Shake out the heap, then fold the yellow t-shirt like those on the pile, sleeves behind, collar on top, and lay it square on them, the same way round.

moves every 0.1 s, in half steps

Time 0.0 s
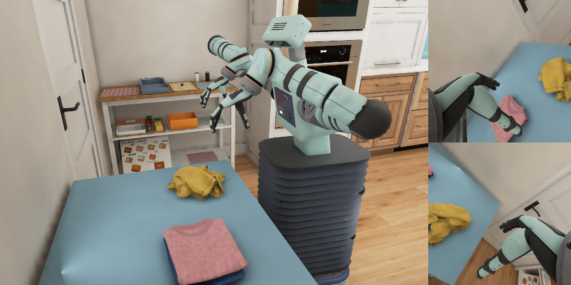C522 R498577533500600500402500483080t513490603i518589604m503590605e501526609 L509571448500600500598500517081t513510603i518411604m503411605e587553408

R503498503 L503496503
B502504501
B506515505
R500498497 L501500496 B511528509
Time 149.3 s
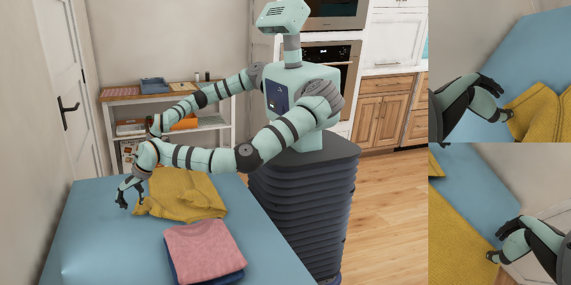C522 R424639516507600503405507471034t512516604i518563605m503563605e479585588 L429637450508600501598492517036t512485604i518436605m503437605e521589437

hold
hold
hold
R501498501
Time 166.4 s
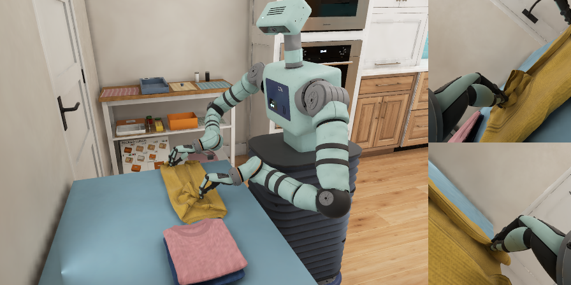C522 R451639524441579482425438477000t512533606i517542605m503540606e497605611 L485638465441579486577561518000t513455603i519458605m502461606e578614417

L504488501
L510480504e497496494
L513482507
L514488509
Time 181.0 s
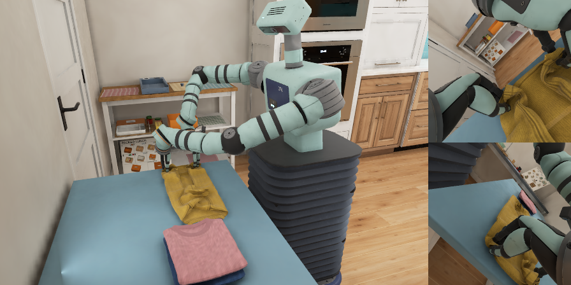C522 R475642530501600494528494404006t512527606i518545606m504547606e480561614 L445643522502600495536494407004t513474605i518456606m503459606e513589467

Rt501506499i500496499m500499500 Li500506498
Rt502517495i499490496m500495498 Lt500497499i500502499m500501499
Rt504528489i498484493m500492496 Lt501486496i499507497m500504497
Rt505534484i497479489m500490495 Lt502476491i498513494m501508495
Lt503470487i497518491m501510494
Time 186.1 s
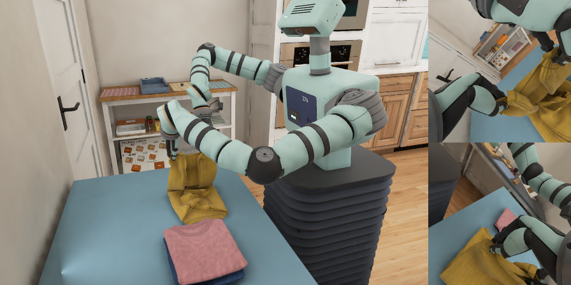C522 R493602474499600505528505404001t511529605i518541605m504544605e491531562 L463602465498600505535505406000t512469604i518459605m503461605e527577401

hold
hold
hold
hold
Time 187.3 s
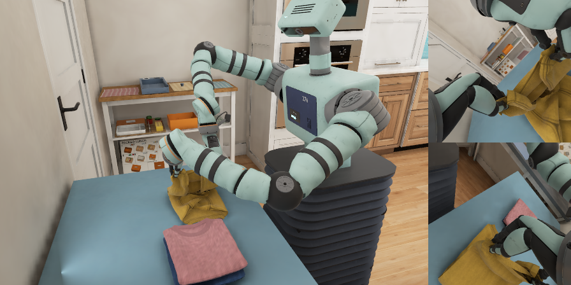C522 R497612464492596528526529408001t511529605i518541605m504543605e490528537 L465611455493597521530523407000t512469604i518459605m503461605e537590393

R516542468525500509500 L512544466517500506500
R514544469524500507500 L512546469517500506500
R514546472521500507500e521520415 L512544472513500504500
R513546473520500509500e522528422 L510544476510500504500
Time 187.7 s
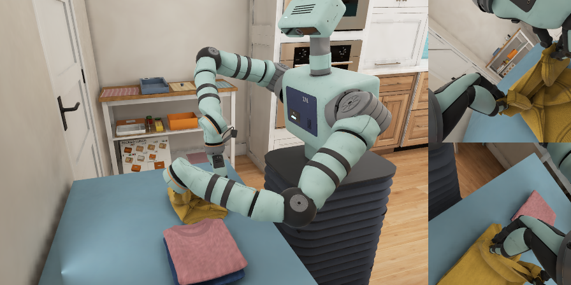C522 R500623457487587547524549416001t511528606i518541605m504543605e493531517 L468623447489593534529536411000t512469604i518459605m503461606e545599391

R510542476520500509500e520538432 L510542479511500506500
R509538480520500506500e523536438 L507538482513500504500
R509538486517500506500 L507536485508500503500
R507532487513498504500 L506532489506500503500
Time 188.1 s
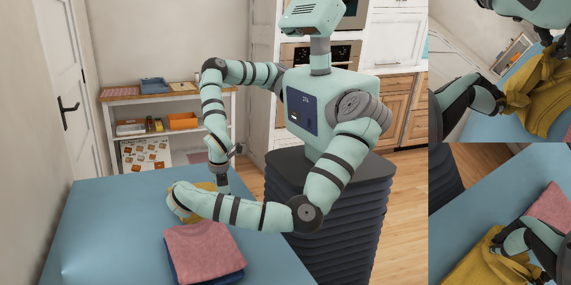C522 R501632452483579560522562425001t511528606i518541605m504543604e498539503 L469632442486590542527544414000t512469604i518459605m503461606e550605392

R506528489511498503500 L504528490507500501500
R506526492510500504500 L504524493
R504514496507500504500 L504514496501500501500
hold
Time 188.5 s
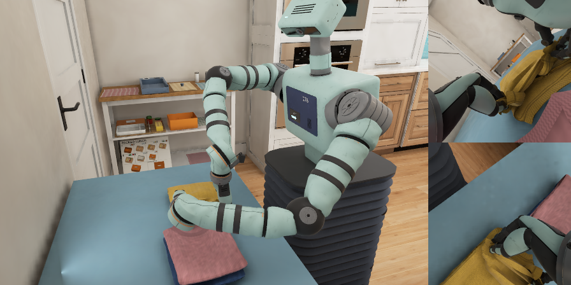C522 R502637450481574565521568429001t511528606i518541605m504543604e502545497 L469637441485588545527547416000t511469604i518459605m503461606e552608394

R501498504
L501496504
hold
hold
L501496504
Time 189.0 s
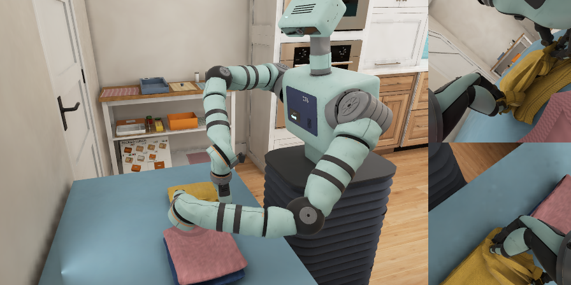C522 R502637451481574565521567429001t511528606i518541605m504543604e502545497 L469637441485588545527547416000t511469604i518459605m503461606e552608394

R501498504
L501496504
hold
hold
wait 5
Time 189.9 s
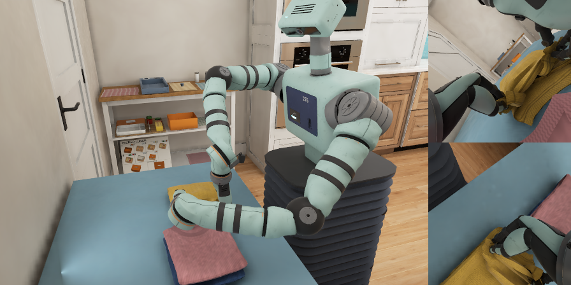C522 R502637451481574565521567429001t511528606i518541605m504543604e501545497 L469637441485588545527547416000t511469604i518459605m503461606e552608394

R501498499 L504498499
R503498494 L506498494
R503500492 L507500493
R503500492 L507500493
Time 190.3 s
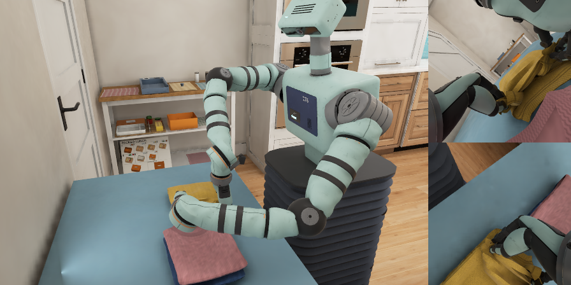C522 R502638449481574565521567429001t511528606i518541605m504543604e502546496 L470637440485588545527547416000t511469604i518459605m503461606e552608393

R503500492 L507500493
R501500493 L507500493
R503498497 L504498496
hold
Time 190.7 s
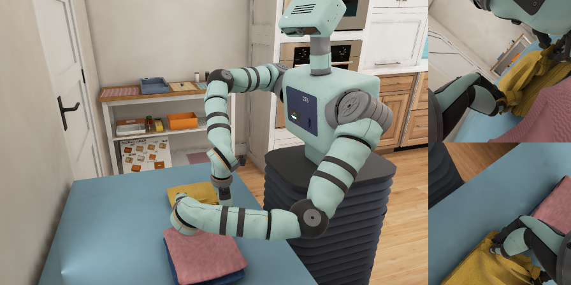C522 R502638448481574565521567429001t511528606i518541605m504543604e503547495 L471638438485588545527547416000t511469604i518459605m503461606e553609392

hold
Rm500492496 Lt505474488m502510494
Rt504523490i498491495m500499498 Lt503483493i499509495m501502497
Rt502502497i500510501m499511500 Lt502501499i500492500m500491499
Rt501487500i500521501m499518501 Lt501515501i500482501m500478500
Rt502484500i501520500 Lt501519501i500479500m501480500
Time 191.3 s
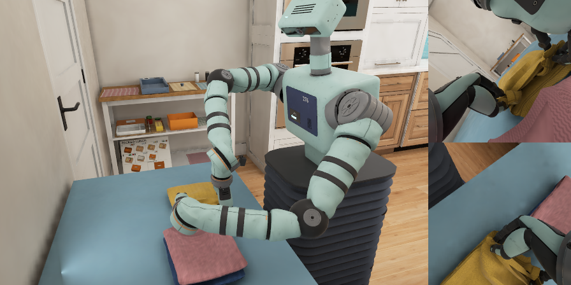C522 R502638448481574565521567429011t512528604i517550606m503553605e503547495 L471638438485588545527547416008t512471603i518451605m503451605e553608392

Ri501515499m500512501 Lt501516501i499481499m502484499
Rt500494499i500506499m500505500 Lt500507500i500491499m501492499
Lt500503500m500496500
R501498501 Lm500498501
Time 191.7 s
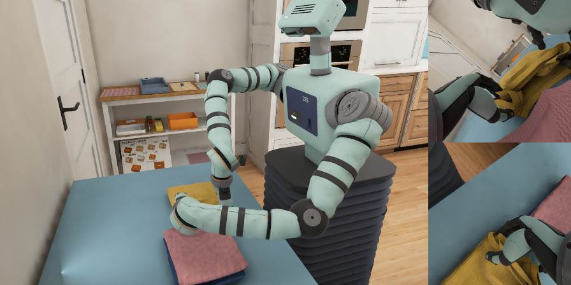C522 R502638447481574565521567429036t513515604i518564605m503564605e503547495 L471638438485588544527547416039t513486604i518434605m504435605e553608392

hold
Li500501500m500501500
Lt500496500m500501500
Lt500492499i500504500m500502499
Lt501488498i500506499m500503499
R501496501 L503496500t501492499i500505500
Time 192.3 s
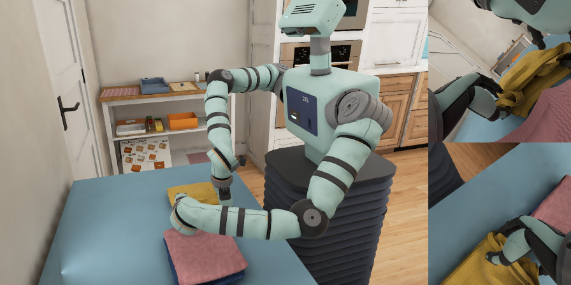C522 R502638447481574565521567429036t513515604i517564605m503564605e503547494 L471638438485588544527547416026t513477603i518439604m504437604e553608392

R503496500497500500500 Lt500497500m500502500
R503496497496500499500 L501496499t500501501
R503496497493500499500 L504496496m500501501
R504494496492500497500 L506494494496500499500t500502500
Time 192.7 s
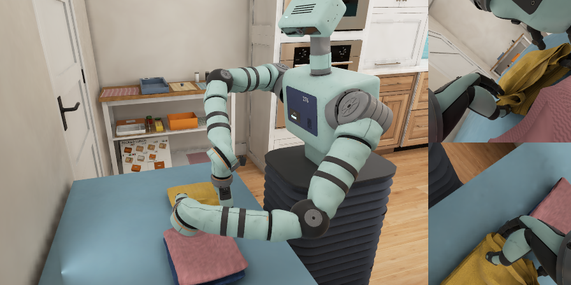C522 R502638446482577562521564426036t513515604i517564605m503564605e502547495 L472638437486589544527546416025t513477604i518441605m504439605e554608392

R504492493489500497500 L504494493m500502500
R504492493487500496500 L506492492496500499500
R506490492484500496500 L506490489493500499500i500499500
R507488490482500496500 L506488489492500497500
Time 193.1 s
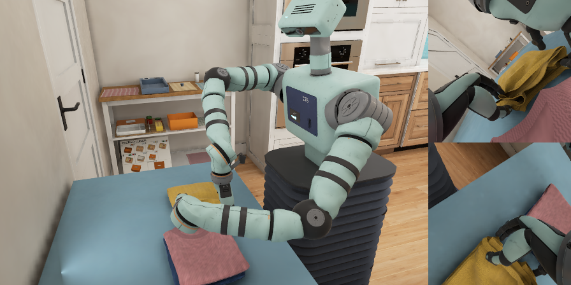C522 R503637443484583553523555420036t513515604i517564605m503564605e500546498 L472637434487591540528542414025t513477604i518440605m504440605e554607390

R504482490479500493500 L507482490487500496500t500501501
R504476493476502493500e480490531 L506476492483500494500
R503470500473500493500e477484539 L503470497482500493500t500507501i500497501m500496501
R501466504470500490500e473484552 L501464501480500494500
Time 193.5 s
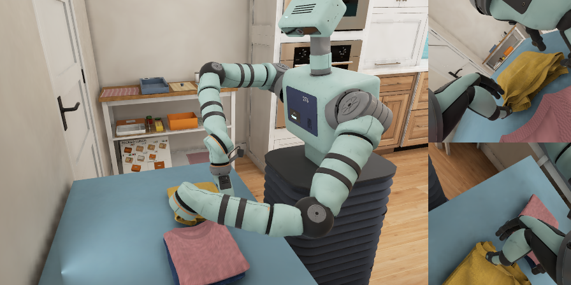C522 R504633441488591539525541412036t513515604i517564605m503564605e496543505 L473633432490595530529531410028t513480605i518439605m504440605e553602386

R500462508470500490500 L500462508479500493500i500497500
R498462513469500491500 L498462513479500493500
R497470514472500491500 L497468514480500494500
R497478514475500491500 L497476511483500494500
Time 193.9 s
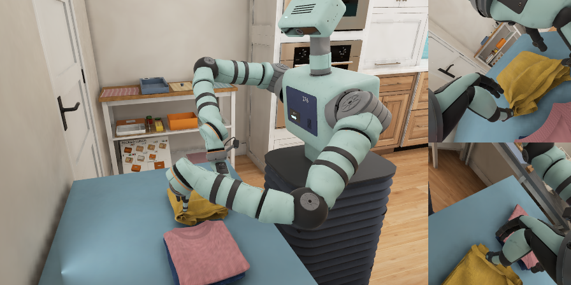C522 R504626442495598517527518405036t513515604i517564605m503564605e491540518 L473626433495599514531515406036t513484605i518436605m504437606e548595383

R498488510484500496500 L500486508
L501494504497500500500
L503496500
hold
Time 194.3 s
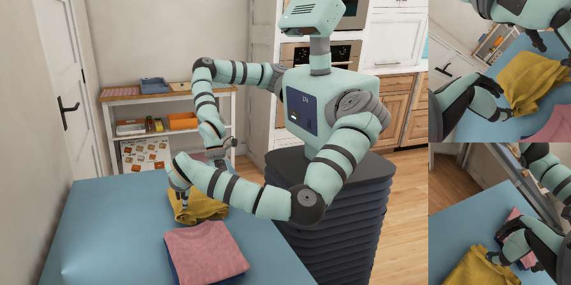C522 R503624443497599510528511404036t513515604i517564605m503564605e489541523 L473624434496599510531511405036t513485605i518436605m504437606e547593383

hold
R503496503
R501502504 L503502506t500503500i500498500m500498500
R500514503499498499500 L504512507
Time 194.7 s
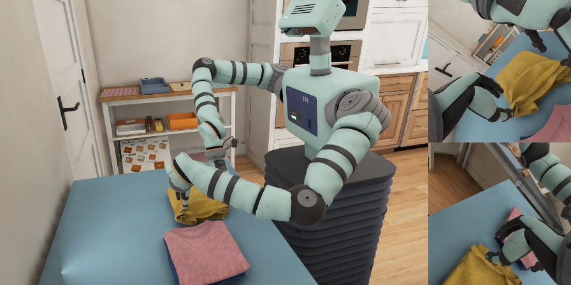C522 R503625443497599510528511405036t513515604i517564605m503564605e489541523 L473625434496599510531511405038t513486605i518435605m504436606e547593384

R500524503 L506522509499502499500t500502500
R499530504497496500500 L508530509
R499532504496494499500 L507534507497502500500
R500536503496494499500 L504536507
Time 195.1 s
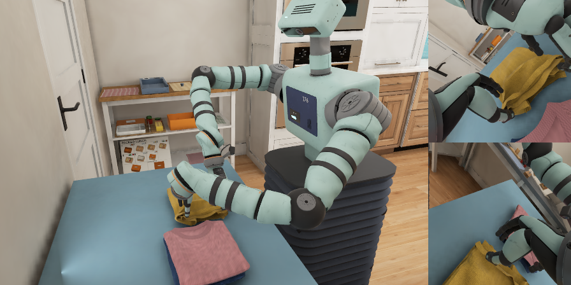C522 R503633444498600508531508405036t513515604i517564605m503564605e488548524 L474633436497600509530509405040t513487605i518434605m504435606e548596385

R500538503497496500500 L504536507
R501536504 L503536503
R503532503 L501532501
R501526501e503520492 L501526501
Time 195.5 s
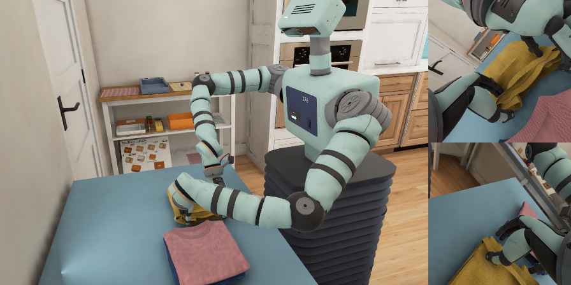C522 R502641444498600507533508406036t513515604i517564605m503564605e488556523 L474641436497600509529509405040t513487605i518434605m504435606e549600388

R503518503 L504516501
Rt500500501 L503506500
hold
Rt501501501
hold
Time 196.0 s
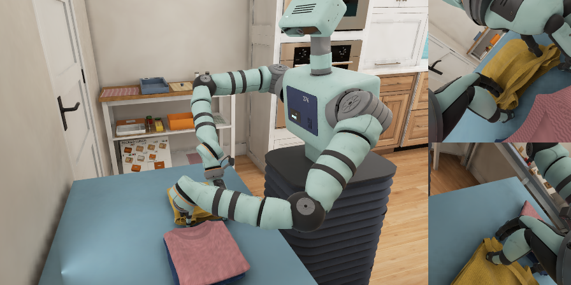C522 R503642444497600507533508406036t512515604i517564605m503564605e488556522 L474642436497600509530510405040t513487605i518434605m504434605e549601389

Lm499500499
R501504501500500500500t501505500i500496500m500495500 Lt500494500i500505500m500505500
R501504501506500503500 L501502501503502500500m500505500
R500504503508500503500i500496500m500495500 L501502501507500501500i500505500
R500504503508500503500t501505500i500496500m500495500 L501502501507500501500t500495500i500505500m500505500
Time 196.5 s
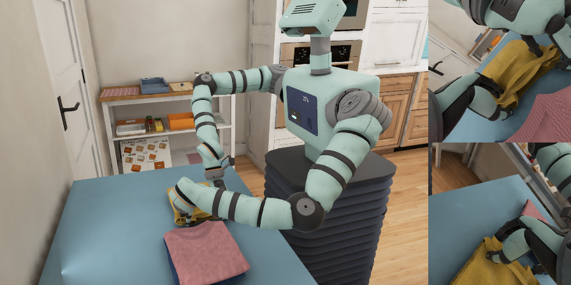C522 R502642444496599511532512406030t512517605i517560605m503559605e489555520 L474642436496599512529513405032t513482605i518437605m504438605e550602389

R500504503508500503500i500496500m500495500 L500500503504500501500t500495500i500505500m500505500
R501502504t500505500i500496500m500495500 L500502503t500495500i500505500m500505500
R501502507t500505500i500496500m500495500 L501502504500500500500t500495500i500505500m500505500
Rt500506500i500496500m500495500 L500500506t500495500i500505500m500505500
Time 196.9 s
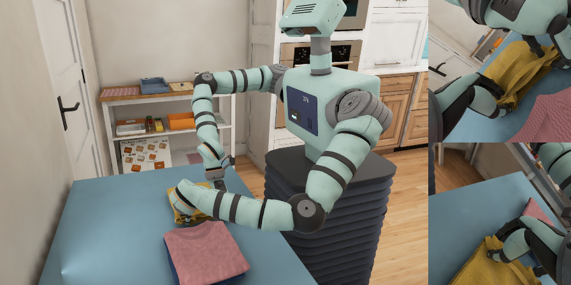C522 R502642445494599515532516407022t512519605i517555605m503553605e489554518 L474642437495599515529515406023t513476605i518441606m504442605e550603389

R499502507t501506500i500496500m500495500 Lt500495500i500506500m500505500
R499502507t501502500i500496500m500494500 L500502503t500494500i500506500m500505500
R500504506i500496500m500494499 L500502506t500494500i500506500m500505500
R500504506i500495500m500494499 Lt500494500i500507500m500506500
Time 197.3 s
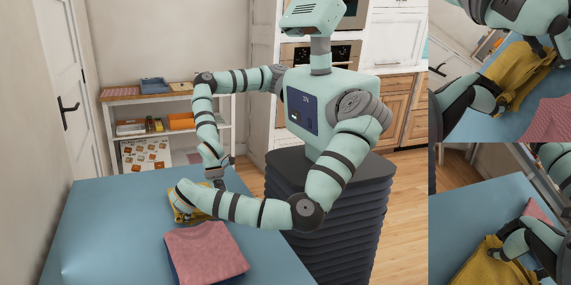C522 R502642445494599515532516407014t512522605i517551605m503547606e489554519 L473642438495599515529515406012t513471605i518446606m504447606e549603390

R500504508i500495500m500494500 L500502503t500493499i500508499
Ri500495500m500494500 L500504503t500493499i500509499m500506499
R500504506i500495500m500493499 Lt500493499i500507499m500507499
Ri500494500 Lt500493499i500503499m500501499
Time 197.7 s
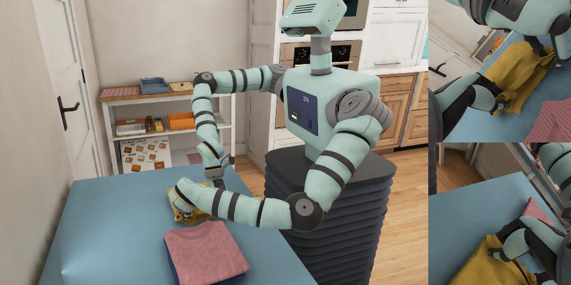C522 R502642446494599515532516407010t512522605i517546606m503543606e489554520 L473642439495599515529516406005t513467605i518451607m503450606e549603390

Ri500494499 Lt501491497i499508497m500503498
Rt500503500m501497499 Lt502480492i498516494m500507497
Rt501514497i499492497m501494497 Lt503472486i498522491m500511496
Rt502525492i499487494m501490495 Lt504470484i499523489m501512495
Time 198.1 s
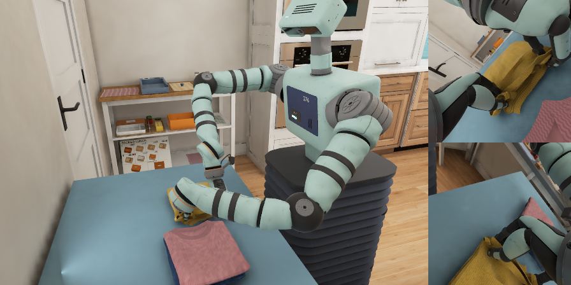C522 R502642446494599515532516407005t512522605i517540605m503540606e489554520 L473642439495599515529516406002t512465605i517452606m503451605e549603390

Rt504532487i498482490m502488493 Li499523489
Ri499484491
hold
L503504500
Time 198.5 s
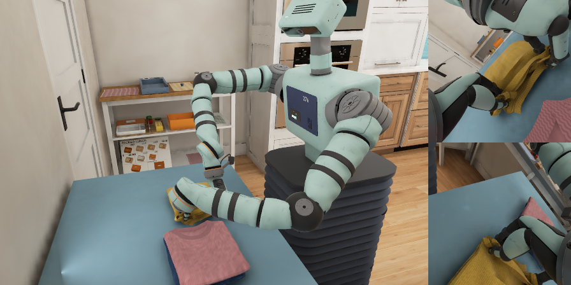C522 R502642446494599515532516407000t513526604i517538604m503538605e489554520 L473642439495599515529515406001t513465605i518452606m504452605e549603390

Ri498484491m502490494
Rt503529488
L501502501496500499500t502479490i499515493m499505497
L500500503493500499500t501499497i499499498m499495499
L501498501493500499500t500515499i499488499m499488500
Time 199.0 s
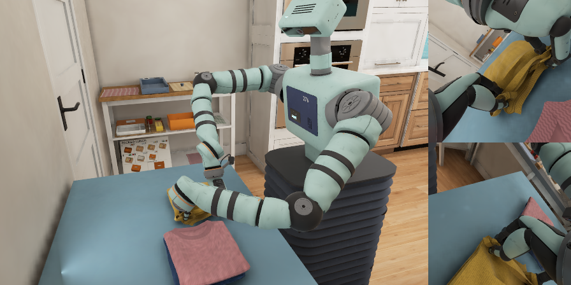C522 R501642446494599515532516407000t513526604i518539604m503539606e489554520 L473642439496599512529513405002t513466605i519452606m503451605e548602390

L503498497494500497500t500518500i499485500m500487501
L504496496496500499500t500518500i499485500m500488501
L504496496496500499500t500508500i499489499m500491500
L503498494i499492499
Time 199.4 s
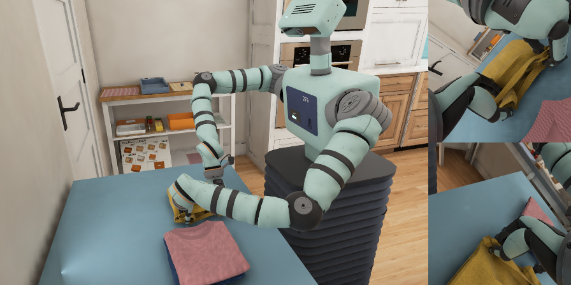C522 R501642446494599515532516407000t513526604i518539604m503539606e489553520 L473642438497600509529509405035t513484604i518437605m503436605e548601389

L501498496
L504498496t500499500i500498500m501499500
L504498496501500501500i500500501m501501500
L503500494504500501500i500502501
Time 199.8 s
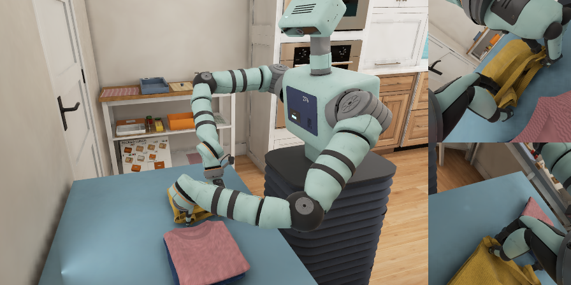C522 R501642446494599515532516407000t513526604i518539604m503539606e489553520 L474642437497600509529510405038t513484604i517432605m504434605e549601389

R503504503 L503500494504500501500i500503501m500503500
L501500496506500503500i500504500
L501502499507500501500i500504500m500503500
L503502500m500503501
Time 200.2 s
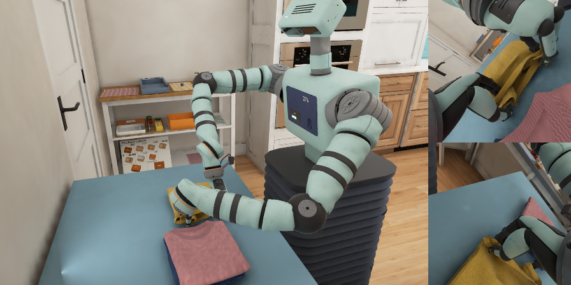C522 R501642446494599515532516407000t513526604i518539604m503539606e489553520 L474642436496599514529515405035t513483604i517436605m504436605e550602388

Li500503500
hold
Li501503500m499501500
Lt499501500m499501500
L500502500
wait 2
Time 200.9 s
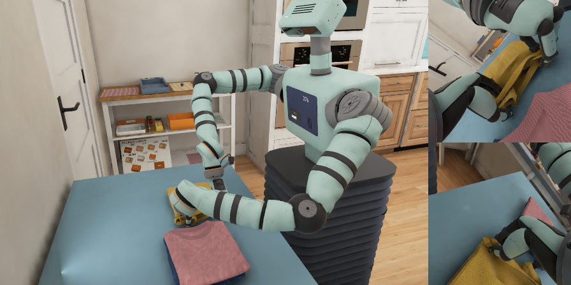C522 R501642446494599515532516407000t513526604i518539604m503539606e489554520 L474642436496599514529515406033t513483605i518438605m503438606e550602389

hold
Lt500501501
Lm500501499
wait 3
L501500499504500501500t500497500i499503500m500502500
L501500499510500504500t500494500i500506500m500504501
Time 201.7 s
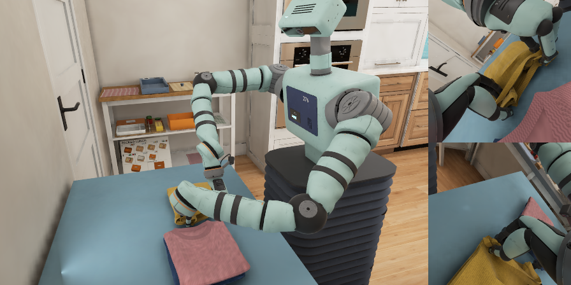C522 R501642446494599515532516407000t513526604i518539604m503539606e489554520 L474642436495598517529517406030t513482605i518440606m503439605e550603389

L501500501510500504500t500493500
L500500506507500501500t500493499i500506500m500505500
L500500506507500501500t500494500i500506500m500506500
L500500506508500503500t500495500i500506500m500506500
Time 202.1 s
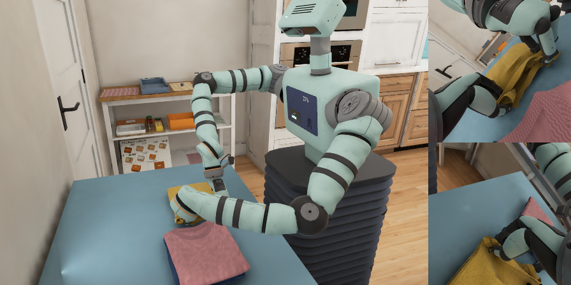C522 R501642446494599515532516407000t513526604i518539604m503539606e489553520 L474642437493597523529524407016t513474605i518446606m503445606e552604389

L501500504510500504500t500495500i500507500m500506500
L500500503513500504500t500494499i500507499m500506499
L500500503516500504500t500494499i500508499m500506499
L501502504517500506500i500508499m500506499
